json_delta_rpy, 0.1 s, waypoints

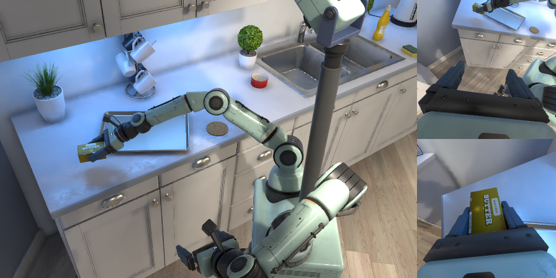R 708 -123 74, 81 36 -47, 40 -91 0, 65. L 231 345 271, 49 -65 -58, -81 -59 -3, 94. Camera 181 862 1070, 6 -75 -66, -99 -12 4

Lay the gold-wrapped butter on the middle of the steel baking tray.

{"right": {"position": {"x": -32.0, "y": -55.3, "z": 4.5}, "rotation": {"roll": 0.1, "pitch": -0.1, "yaw": -15.7}, "grip": 0.67}, "left": {"position": {"x": -0.5, "y": -0.2, "z": 0.3}}}
